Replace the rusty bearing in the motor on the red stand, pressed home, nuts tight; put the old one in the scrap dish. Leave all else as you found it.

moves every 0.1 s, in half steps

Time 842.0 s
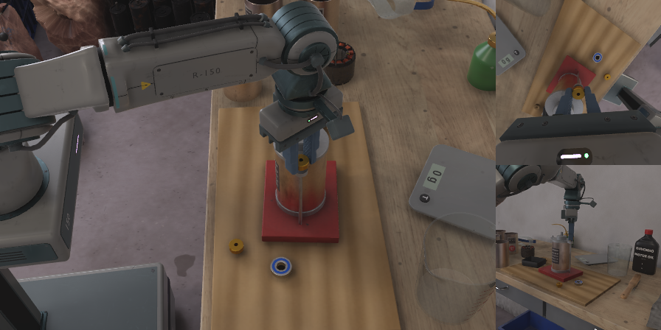C550 R510673394500600500427500432023e425613370

R500494500500388500500e507530475
R500498500500430500500
R500500500500474500500
hold
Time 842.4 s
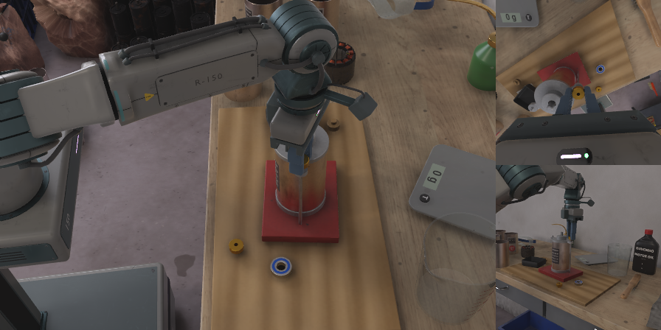C550 R510672394500600500461500408023e426617366

hold
R504488493501504502500
R513482480500512500500
R527508457500526500500
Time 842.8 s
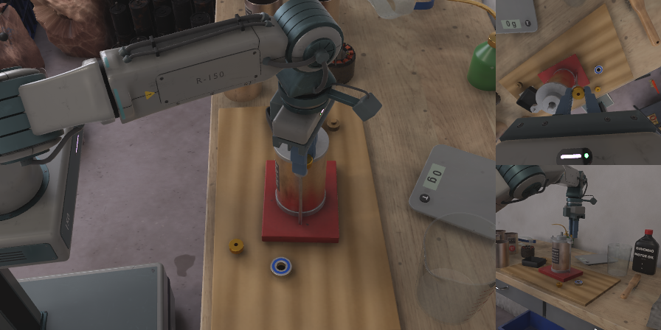C550 R512670391500600500456500410023e427617367

R538548439500540500500
R541578436500542500500
R535592444499538498500
R525602459499538498500e521548479
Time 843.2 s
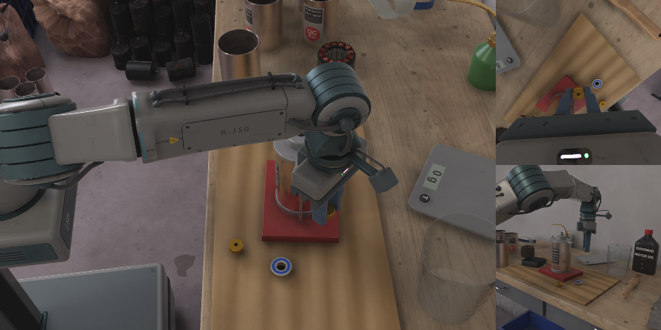C550 R520687379500600500431500427023e432624365

R517608472500540500500e519548480
R509608483500540500500e516542483
R506598492499536498500e513536488
R501572498499524498500e508526491
